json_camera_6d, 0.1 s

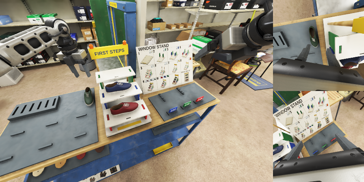R 283 -125 354, 0 6 100, 100 2 0, 110. L -283 -87 513, 6 72 69, 100 -2 -7, 54. Base. Camera 1337, 0 -72 -69
{"right": {"position": [0.283, -0.125, 0.354], "rotation": [0.015, -0.998, 0.063, 1.000, 0.015, 0.001], "gripper": 0.110}, "left": {"position": [-0.283, -0.087, 0.513], "rotation": [0.042, -0.697, 0.716, 0.997, -0.016, -0.074], "gripper": 0.054}, "base": [0.000, 0.000, 0.000]}

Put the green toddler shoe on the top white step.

{"right": {"position": [0.283, -0.126, 0.354], "rotation": [0.015, -0.998, 0.064, 1.000, 0.015, 0.001], "gripper": 0.110}, "left": {"position": [-0.304, -0.066, 0.553], "rotation": [-0.192, -0.675, 0.713, 0.981, -0.146, 0.126], "gripper": 0.054}, "base": [0.000, 0.000, 0.000]}
